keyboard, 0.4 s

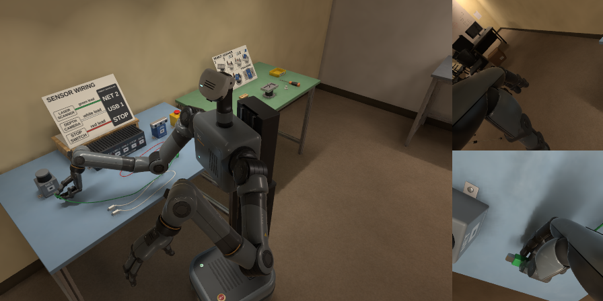R -781 1024 1022, -71 34 -62, 34 93 12, 6, tips 15 37 123, 25 60 125, 6 58 125, -14 43 56. L -207 749 485, 0 100 0, 85 0 52, 96, tips 17 13 122, 29 -106 123, 6 -107 125, -18 -107 121. Base. Camera 1091, 0 60 80, 100 0 0

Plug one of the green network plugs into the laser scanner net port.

R> a23 f13 w25 l1 x6
